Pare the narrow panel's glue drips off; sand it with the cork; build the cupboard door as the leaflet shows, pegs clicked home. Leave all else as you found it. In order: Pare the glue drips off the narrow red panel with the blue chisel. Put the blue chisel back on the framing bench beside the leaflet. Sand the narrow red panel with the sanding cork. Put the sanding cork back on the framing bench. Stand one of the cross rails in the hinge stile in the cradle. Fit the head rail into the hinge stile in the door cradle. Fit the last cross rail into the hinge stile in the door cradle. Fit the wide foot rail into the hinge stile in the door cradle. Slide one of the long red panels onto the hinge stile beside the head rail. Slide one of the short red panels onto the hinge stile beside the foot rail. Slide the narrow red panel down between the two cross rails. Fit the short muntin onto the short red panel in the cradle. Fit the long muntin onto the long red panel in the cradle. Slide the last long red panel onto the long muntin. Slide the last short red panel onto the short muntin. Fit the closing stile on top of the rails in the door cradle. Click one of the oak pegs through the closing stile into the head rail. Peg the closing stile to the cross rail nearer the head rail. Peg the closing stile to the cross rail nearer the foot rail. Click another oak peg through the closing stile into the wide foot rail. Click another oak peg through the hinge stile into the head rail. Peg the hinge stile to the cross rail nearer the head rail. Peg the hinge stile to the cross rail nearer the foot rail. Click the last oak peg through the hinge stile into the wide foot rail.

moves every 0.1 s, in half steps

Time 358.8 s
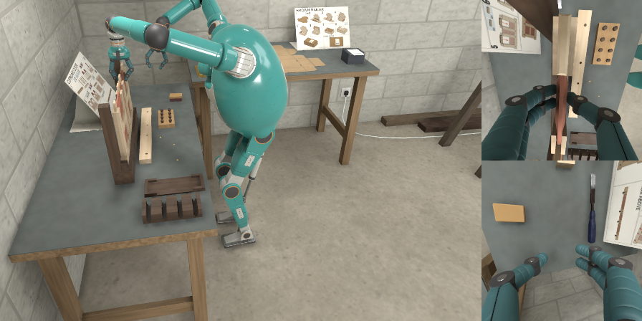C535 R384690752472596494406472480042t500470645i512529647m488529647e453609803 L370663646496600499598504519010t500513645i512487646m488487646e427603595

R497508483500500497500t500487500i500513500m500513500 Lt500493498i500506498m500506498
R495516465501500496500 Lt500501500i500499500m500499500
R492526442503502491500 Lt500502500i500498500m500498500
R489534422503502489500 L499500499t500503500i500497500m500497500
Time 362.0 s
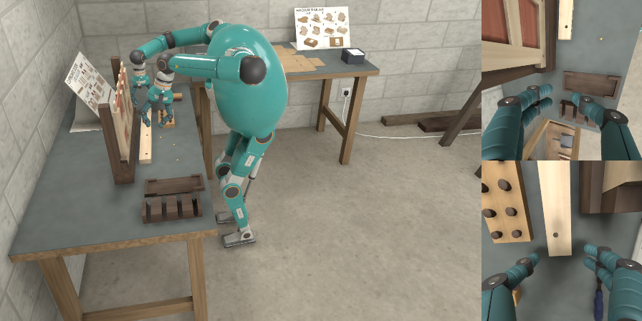C535 R378716696500600500402500481067t500457645i512542646m488542647e406658765 L423670556470595495594530518028t500523646i512478647m488478647e512611538

L500500500
hold
R500500500
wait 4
R507508490497500500500t500502500i500498500m500498500
R514516480494498500500t500509499i500494499m500494499
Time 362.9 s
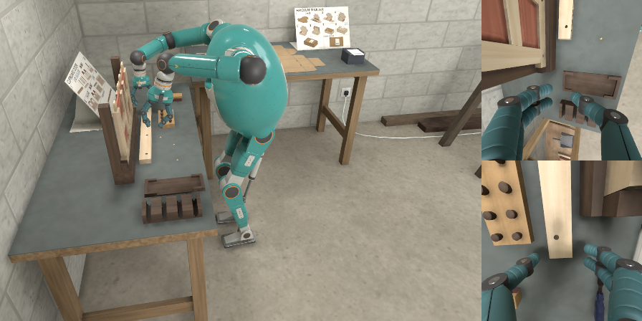C535 R379717694501600499402500481066t500458645i512541646m488541647e406658765 L423670556471595494594530518028t500523646i512478647m488478647e512611538

R511528486496498499500t500503500i500498500m500498500
R506536494t500510499i500492499m500492499
R501540499t500498500i500500501m500501500
R500540497m500501500
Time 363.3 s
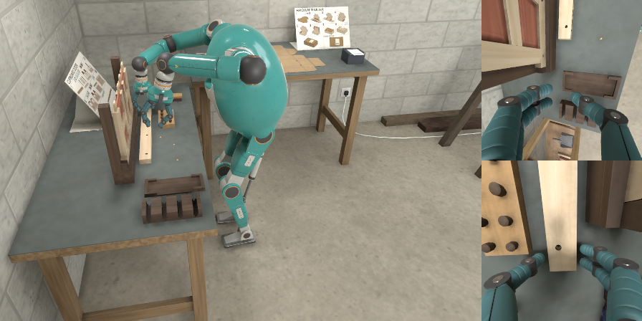C535 R380725693501600497402501481055t500464645i512536646m488536646e407663764 L423670556471595494594530518028t500523646i512478647m488478647e512611538

R501536499t500495501
R500528500
R500516500
hold
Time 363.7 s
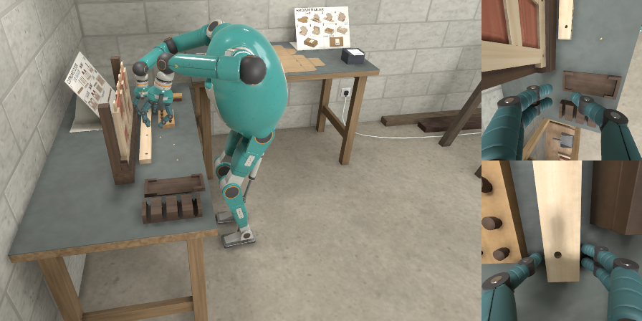C535 R380730692501600497402501481061t500460646i512538647m488538646e407666763 L423670556471595494594530518028t500523646i512478647m488478647e512611538

hold
Rt500504500i500496500m500496500
Rt500505500i500495500m500495500
Rt500505500i500495500m500495500
Rt500505500i500495500m500495500
Rt500505500i500494500m500495500
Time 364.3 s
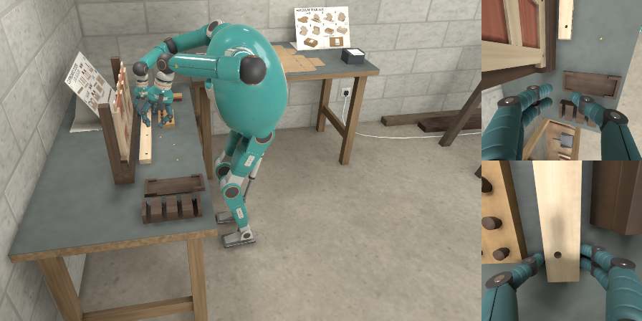C535 R380730692501600497402501481050t500466646i512533647m488533647e407666763 L423670556471595494594530518028t500523646i512478647m488478647e512611538

Rt500505500i500499500m500495500
Rt500505499i500496499m500497500
Rt500516496i500487497m500489498
Rt500526491i500479494m500480495
Rt500529489i500476493m500477493
R500500500t500530489i500475493m500476493
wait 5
R499500501
